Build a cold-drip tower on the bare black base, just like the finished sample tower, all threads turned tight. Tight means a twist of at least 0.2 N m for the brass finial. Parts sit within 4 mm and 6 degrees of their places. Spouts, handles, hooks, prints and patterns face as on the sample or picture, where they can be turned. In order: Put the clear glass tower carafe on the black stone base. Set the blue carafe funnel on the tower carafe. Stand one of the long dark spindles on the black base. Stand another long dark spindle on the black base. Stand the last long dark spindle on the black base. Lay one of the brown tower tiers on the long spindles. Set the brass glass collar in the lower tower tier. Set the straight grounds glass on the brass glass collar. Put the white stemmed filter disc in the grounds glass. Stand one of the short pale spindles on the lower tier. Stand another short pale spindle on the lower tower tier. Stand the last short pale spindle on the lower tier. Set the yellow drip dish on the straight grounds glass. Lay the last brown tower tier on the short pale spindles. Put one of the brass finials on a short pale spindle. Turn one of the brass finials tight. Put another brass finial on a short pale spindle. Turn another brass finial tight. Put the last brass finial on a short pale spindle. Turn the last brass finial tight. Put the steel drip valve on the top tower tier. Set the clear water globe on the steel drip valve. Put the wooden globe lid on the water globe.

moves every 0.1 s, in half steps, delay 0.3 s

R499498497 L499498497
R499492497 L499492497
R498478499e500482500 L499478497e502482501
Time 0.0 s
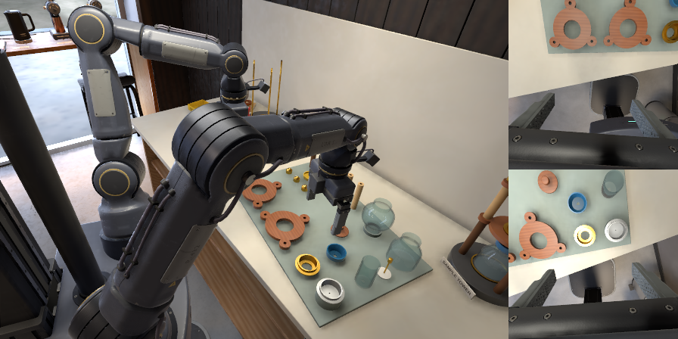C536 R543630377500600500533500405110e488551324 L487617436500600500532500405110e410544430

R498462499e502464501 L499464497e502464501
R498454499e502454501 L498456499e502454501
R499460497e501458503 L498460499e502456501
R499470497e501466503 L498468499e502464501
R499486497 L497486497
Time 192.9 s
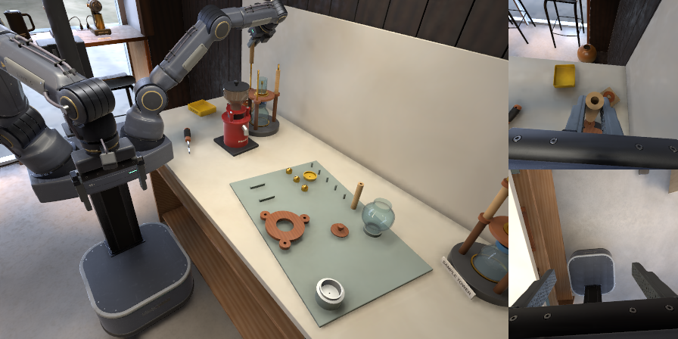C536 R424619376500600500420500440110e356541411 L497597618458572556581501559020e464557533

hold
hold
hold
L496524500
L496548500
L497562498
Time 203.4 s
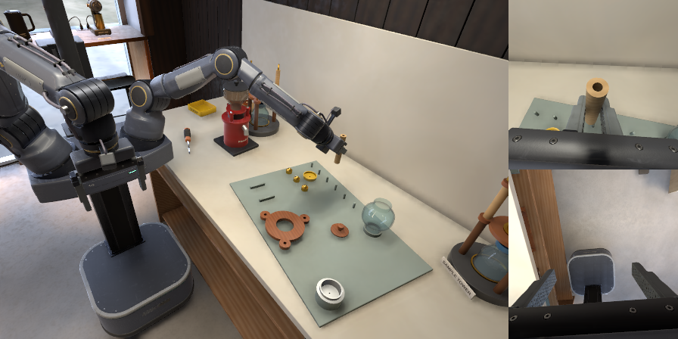C536 R424619375500600500420500440110e356541412 L579645482563563546559499419019e479572486

L434452591500462500500e478462534
L435454589500460500500
L433454593500460500500
L434454591500460500500
L434454591500460500500
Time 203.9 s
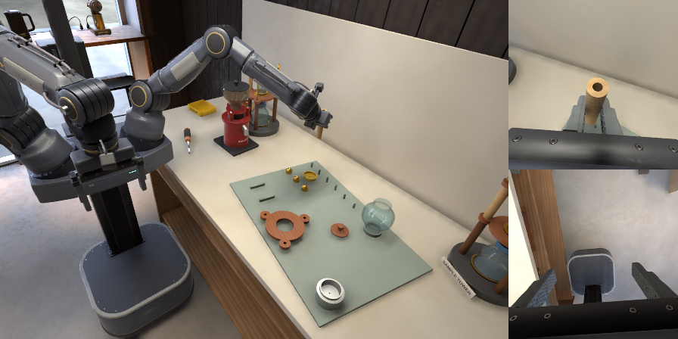C536 R423619376500600500420500440110e356541412 L563633506544563564583499444019e472560494

L434456588499460502500
L433456590500460500500
L434458588502462501500
L434456588502462501500
L433456585500462500500
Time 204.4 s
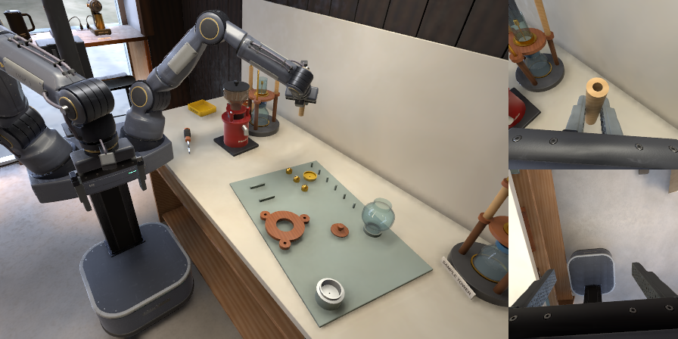C536 R424619376500600500420500440110e356541412 L547622530518563575597499477019e466552501

L434458584500462500500e486486534
L433456585500462500500
L435458587500462500500
L433458585500460500500
L435458582500462500500
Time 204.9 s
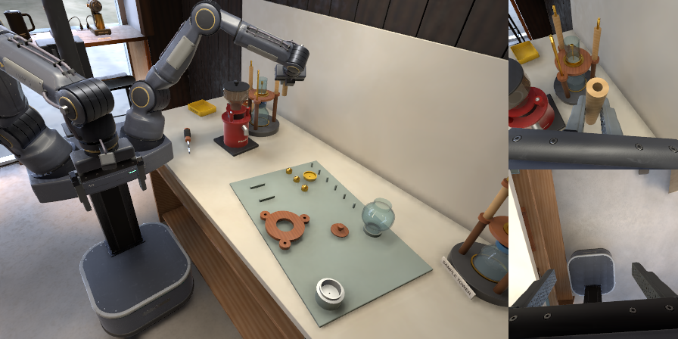C536 R424619376500600500420500440110e356541411 L530611553491563577599500511019e461547509

L435460582500464500500
L434462584500462500500
L433464585502462501500
L440470575502466501500
L460482548500478500500
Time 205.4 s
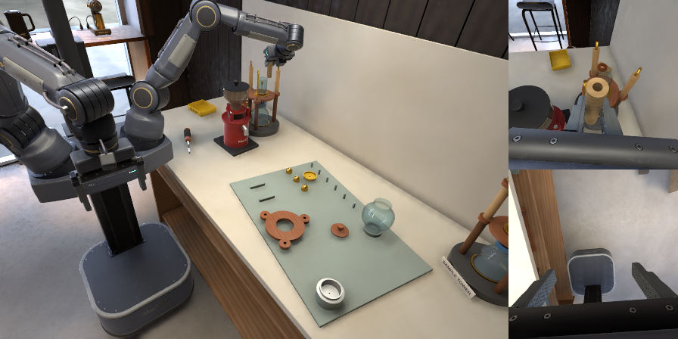C536 R423619375500600500420500440110e356541411 L513600575465564569589500545019e459547516

L484492518
hold
hold
L496510500
L494522501
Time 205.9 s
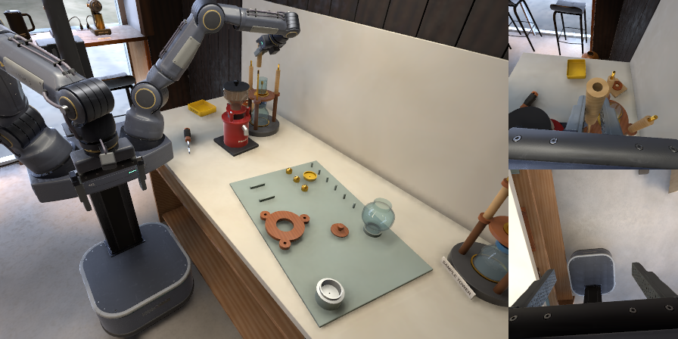C536 R424619375500600500420500440110e356541411 L505597586454563562580500559019e461549519

L496526500
L496524500
L496514500
hold
hold
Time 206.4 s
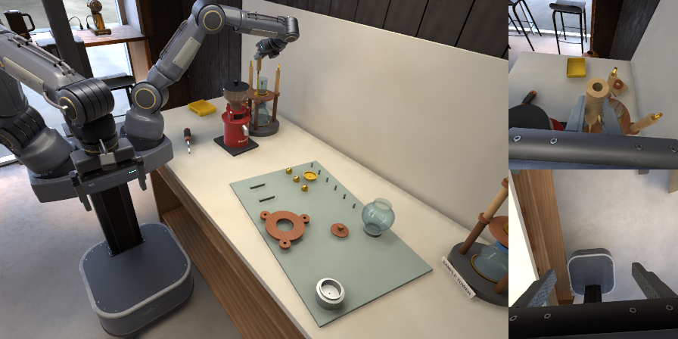C536 R424619376500600500420500440110e356541411 L505602586454563562581500559019e461549519

hold
L497514501
L497528501
L497524501
hold
hold
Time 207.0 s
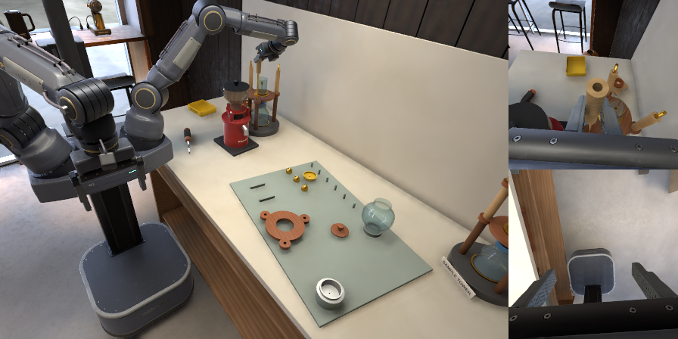C536 R423619375500600500420500440110e356541411 L505605586454563563580500559019e462550519

hold
L500498500
L500486500
L497484501
L494490501
L494508501
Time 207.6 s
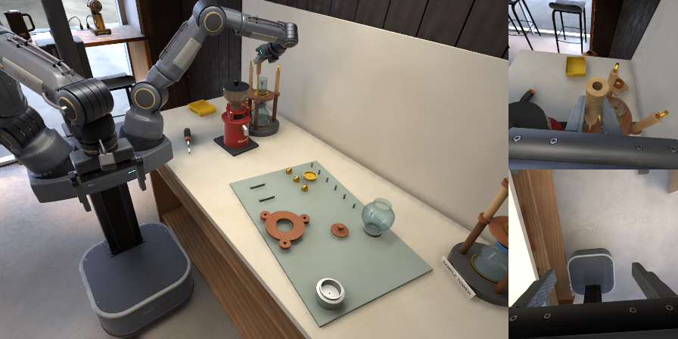C536 R423619376500600500420500440110e357541411 L505605586454563563581500559019e462550519

L496524502
L496520502
L497506501
hold
hold
